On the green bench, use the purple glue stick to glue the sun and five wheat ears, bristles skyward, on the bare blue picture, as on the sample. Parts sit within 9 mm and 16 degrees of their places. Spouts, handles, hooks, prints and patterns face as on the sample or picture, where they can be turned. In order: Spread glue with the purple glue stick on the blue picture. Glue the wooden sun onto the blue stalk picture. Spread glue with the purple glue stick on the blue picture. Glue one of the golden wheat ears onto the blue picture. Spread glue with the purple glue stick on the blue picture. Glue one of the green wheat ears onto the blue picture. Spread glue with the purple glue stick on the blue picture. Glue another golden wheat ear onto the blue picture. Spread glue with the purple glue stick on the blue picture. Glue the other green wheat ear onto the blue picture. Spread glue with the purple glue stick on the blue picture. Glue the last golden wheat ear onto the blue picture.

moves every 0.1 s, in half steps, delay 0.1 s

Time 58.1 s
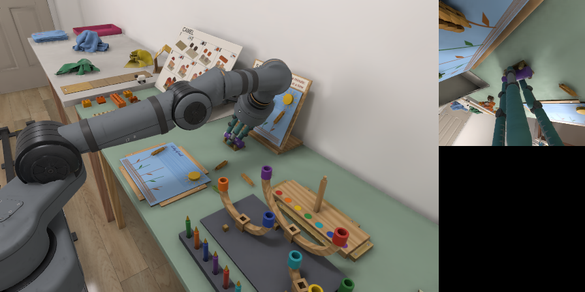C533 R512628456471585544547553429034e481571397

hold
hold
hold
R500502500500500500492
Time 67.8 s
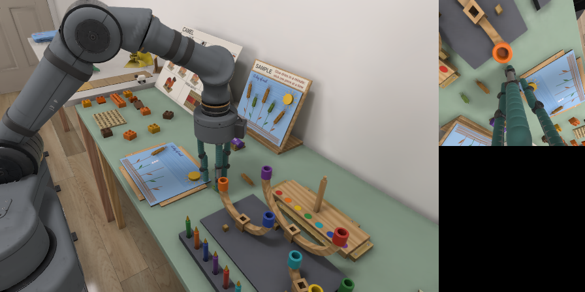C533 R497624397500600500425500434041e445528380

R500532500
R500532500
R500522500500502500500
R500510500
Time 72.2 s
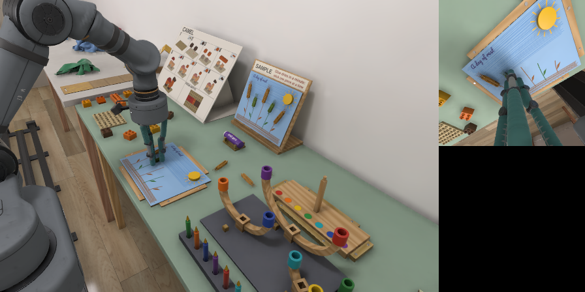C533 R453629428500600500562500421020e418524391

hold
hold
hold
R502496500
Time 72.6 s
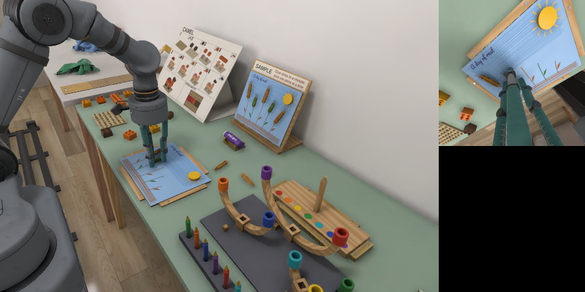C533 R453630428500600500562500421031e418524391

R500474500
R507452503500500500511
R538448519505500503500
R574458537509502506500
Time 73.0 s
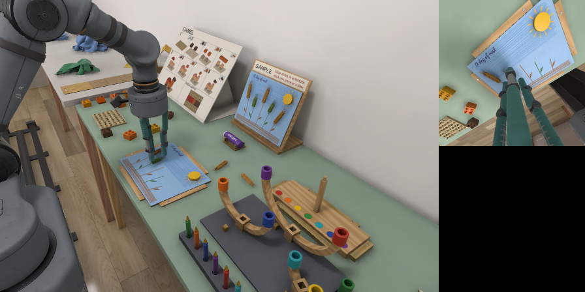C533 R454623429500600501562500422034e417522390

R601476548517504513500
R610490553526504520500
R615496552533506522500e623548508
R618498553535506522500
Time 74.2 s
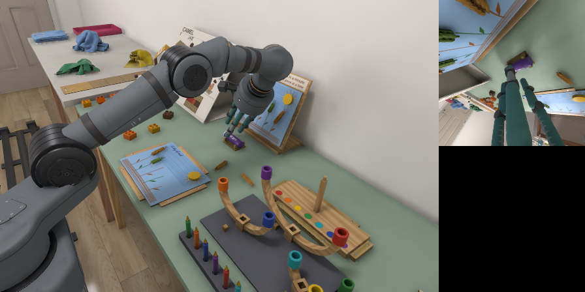C533 R512620456471585543547552429042e482551395

hold
hold
R500522502500504500500
R499542504500508500493
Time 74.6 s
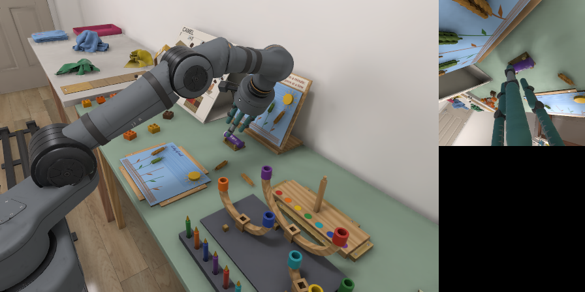C533 R512620456471585544547552429042e482551395

R499542504
R500528502500502500500
R502514500500502500500
hold
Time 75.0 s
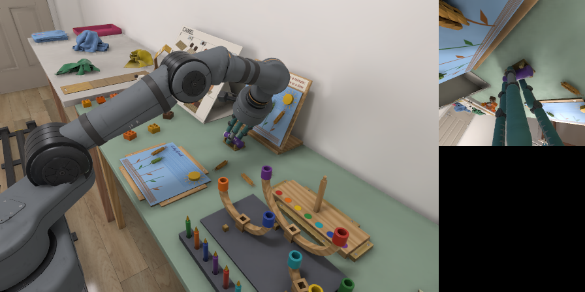C533 R512628457472585545544553427035e481554396

hold
hold
R500500500500500500487
hold
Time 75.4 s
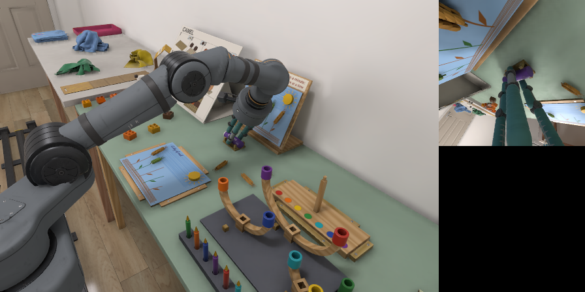C533 R512628457473585545544553427035e481554396

hold
hold
hold
R500502500500500500491
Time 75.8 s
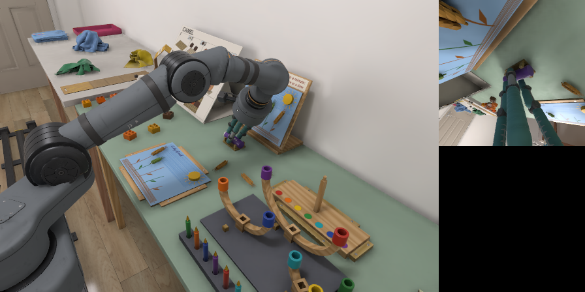C533 R512628457473585545544553427029e480554396

R500496500
R500472498
R490450492497498496500
R459452465489496484500e426438495
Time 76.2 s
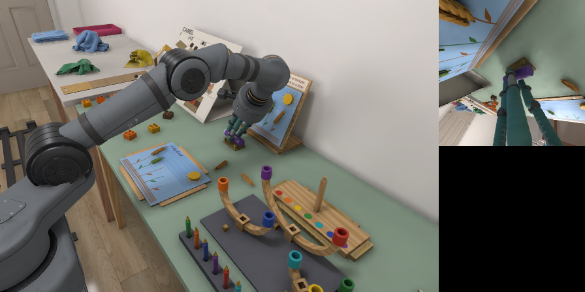C533 R512624456473585545544552427028e480552395

R429468444478494471500e377416496
R418476442466490461500e356416502
R427482446457486455500
R432488452453484454500
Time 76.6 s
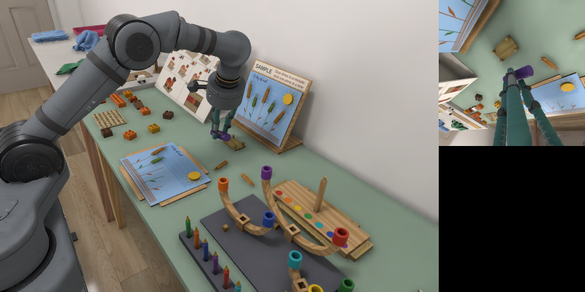C533 R498617445493596529558527423028e457536394

R431488456451486454500
R429488458449486455500
R428492461447486457500
R428498465446486459500
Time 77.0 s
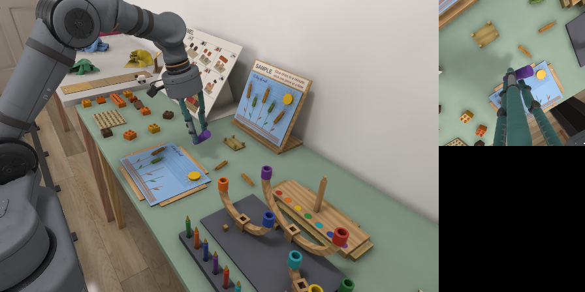C533 R482614436525597495568479430028e428527397

R428506465446488463500
R430514464453490468500
R437520465463494474500e437532532
R454518470477498486500
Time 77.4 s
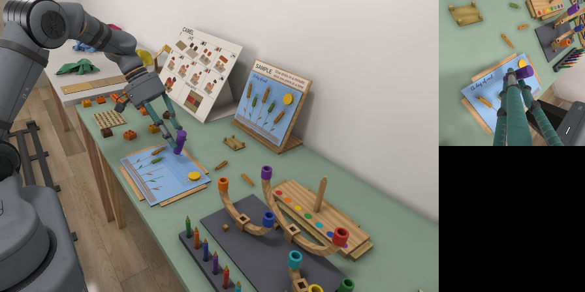C533 R467616428550580466563440451028e409529404

R474514478
R490508488498500500500
hold
hold
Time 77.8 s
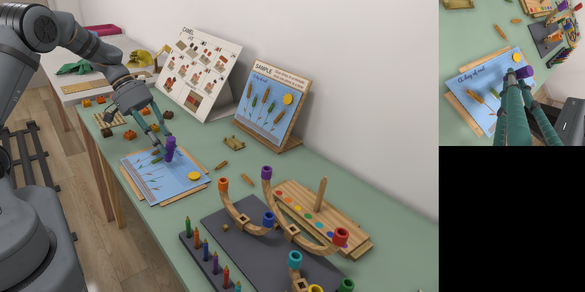C533 R462618424553575461560434455028e403532406

hold
R498512502
R497524507
R502520510
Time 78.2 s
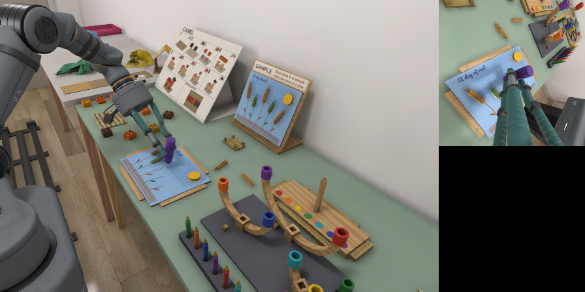C533 R461620424553575461560434455028e403533406

R512510512
R521504514
R525502516
R525502516
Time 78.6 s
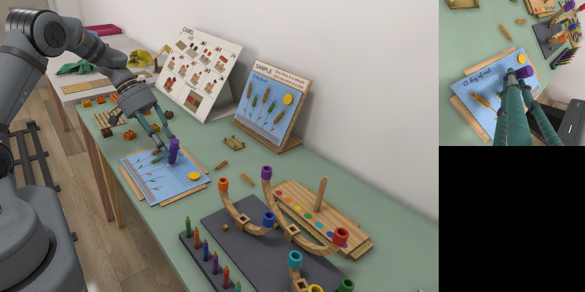C533 R464622427553575460560434456028e405535409

R523502514
R514502510
hold
hold
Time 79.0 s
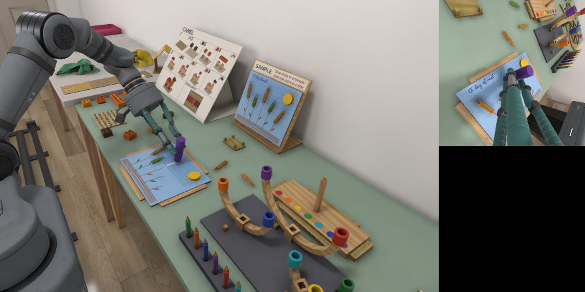C533 R468622429553575460560434456028e408537411

hold
R507474507
R519450517505500503500
R546456528521504514500
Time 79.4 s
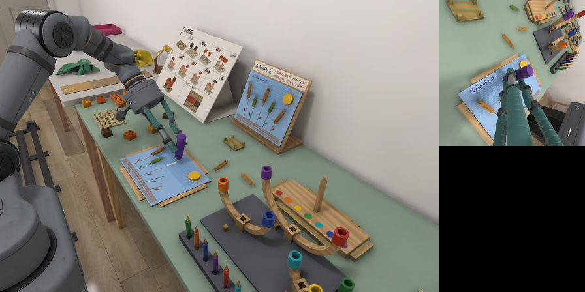C533 R469618431553575461560434455028e408536411

R568478538540508527500
R578492536551512535500
R573498533556514540500
R567502532557514542500
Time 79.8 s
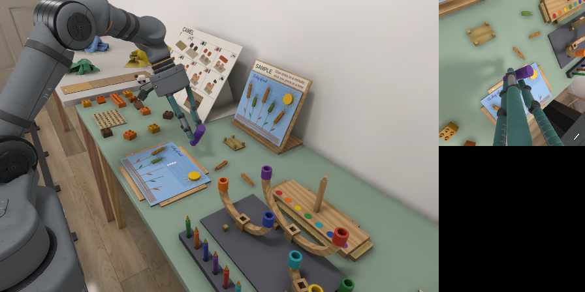C533 R483614438533593483567464435028e422530405

R567504534553514543500
R568508536551514545500
R566510539550516550500e635542473
R565510543548516552500e644562475
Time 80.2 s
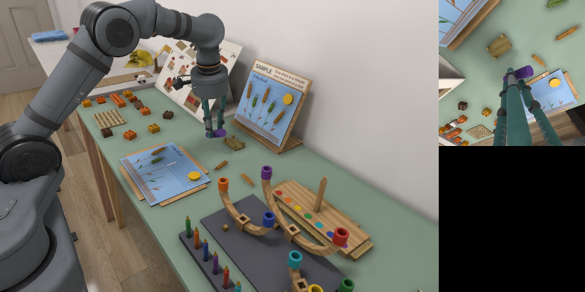C533 R497615445500598518562514423028e446531398

R563512545544514549500
R557518544531510535504
R544524539518504519500
R521534525509502506500
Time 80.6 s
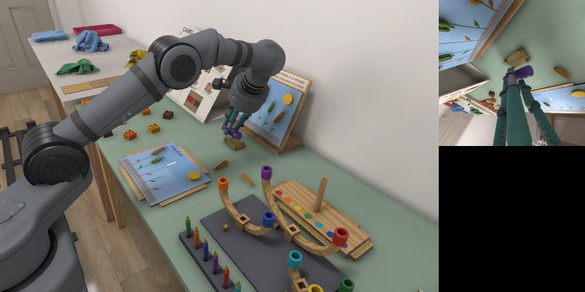C533 R511619455472586543545551427028e479549395

R508542509
R500538502
R498528500
R500516500
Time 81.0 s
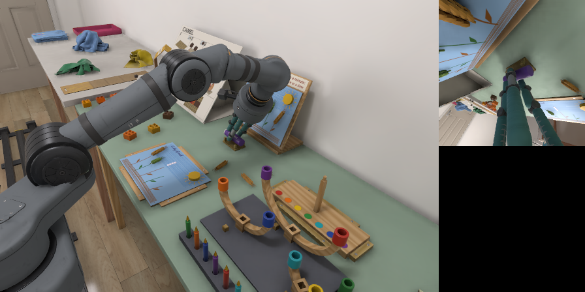C533 R512626457472585546544553428028e481553395

R500504500
hold
hold
R500500500500500500510
hold
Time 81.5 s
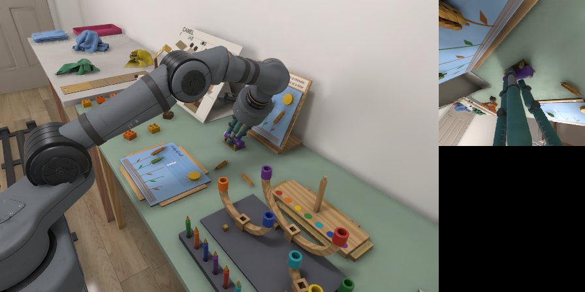C533 R512627457473585545544553428028e481554396

hold
hold
R500496500
R500474500
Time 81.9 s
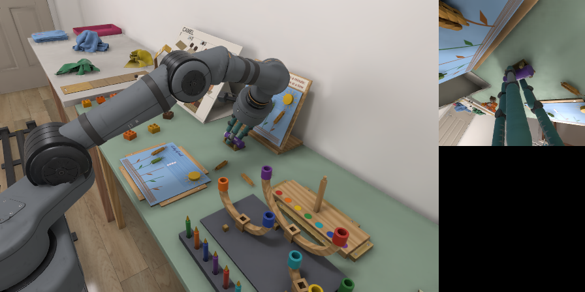C533 R512627457473585545544553428038e481554396

R501452494498502500500
R505450462492506499500
R513462428484512499503
R519484403469526496503
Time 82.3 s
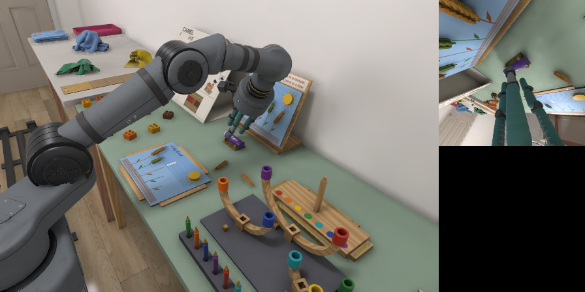C533 R513618451475587543542550424038e479548394

R520506388454540492503e461468489
R517516385449546489500
R518520387451546487500
R519524397459540485500
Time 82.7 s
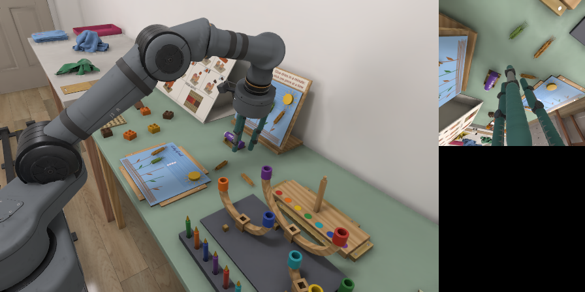C533 R518619424492599515514516402041e470539389

R516526414469532485500
R511522439480518491500
R507516462
R505512481496502499500
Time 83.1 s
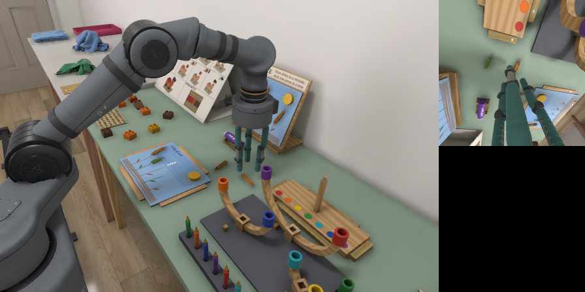C533 R520624410500600501500501400041e466538388

hold
hold
hold
R498516500
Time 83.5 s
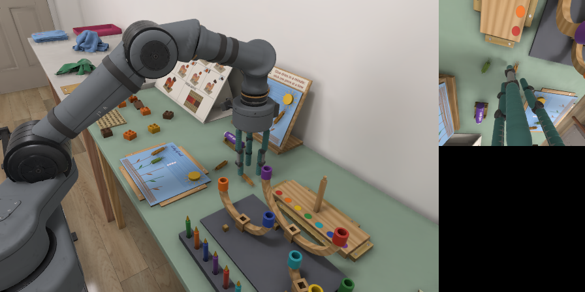C533 R520625409500600500499500400041e466538388

R496532501
R498532500
R500524500
R500512498500502500500
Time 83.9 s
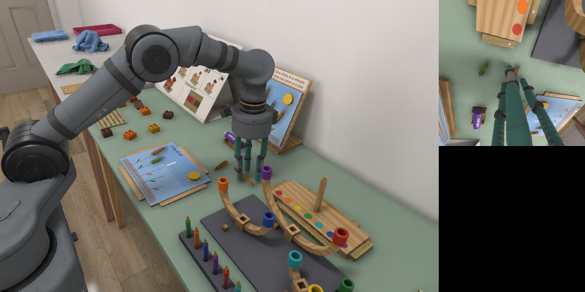C533 R520630410500600500499500400041e466540388

hold
hold
hold
R500500500500500500477
hold
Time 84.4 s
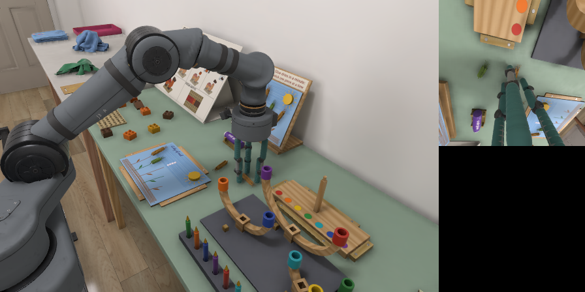C533 R520631409500600500498500400041e467540388

hold
hold
hold
hold
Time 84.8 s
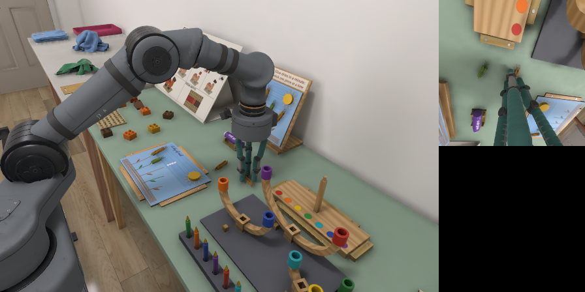C533 R520631409500600500498500400022e467540388

hold
hold
R500496500
R498476500
R491456504500496500500
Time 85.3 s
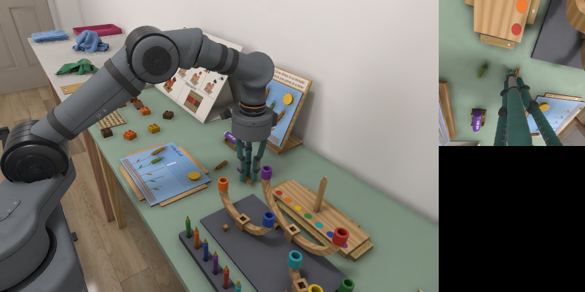C533 R520631409500600500498500400021e467540388

R458456514500478500500
R426468526500456500500
R412482531498434500500
R418496528498420502500e436476508
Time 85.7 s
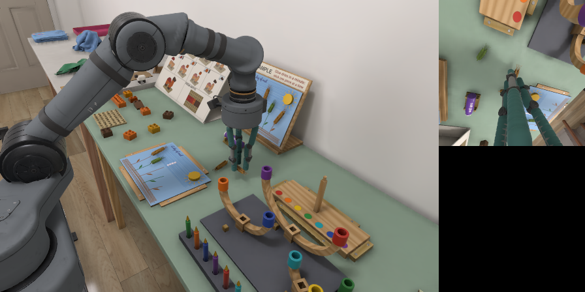C533 R511622412501600500516500401021e458533388

R423502524498414502500e442480507
R421500525498412502500e444480506
R421500525498410500500
R421500523500410500500
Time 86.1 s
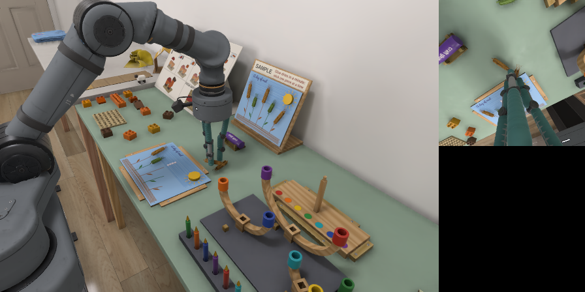C533 R493622418501600500572500430021e444528390

R419500523500412502500
R419500523498416502500
R421508525498440500500
R429518523500466500500
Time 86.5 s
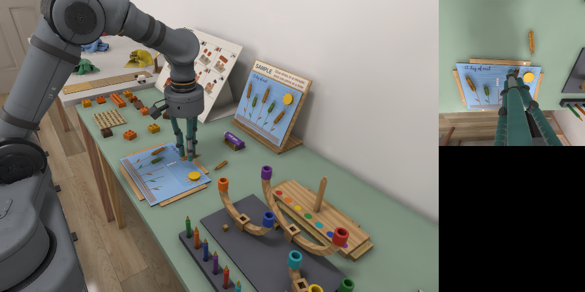C533 R475622424500600500600500491021e432523391

R452522515500486500500
R477520506
R492512501500500502500
R498504500
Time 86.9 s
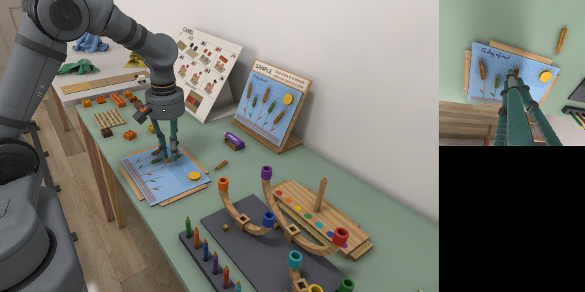C533 R464626427501600500600499506021e426523392

hold
hold
R500508500
R500518498500498500500
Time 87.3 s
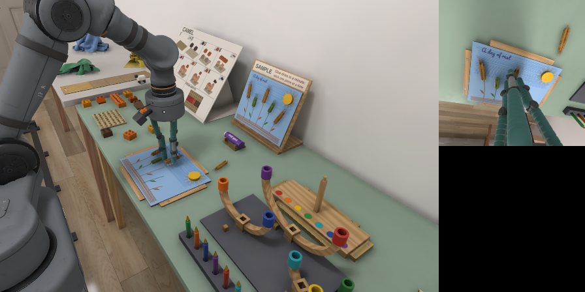C533 R464627427500600500600500506021e426523392

R500520498
R500514500
hold
hold
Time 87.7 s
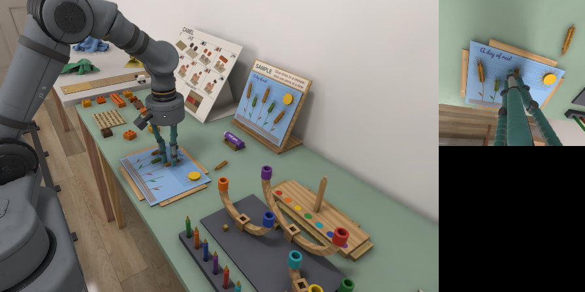C533 R464630427500600500600500507021e427524393

hold
R500504500500500500510
hold
R502502500
hold
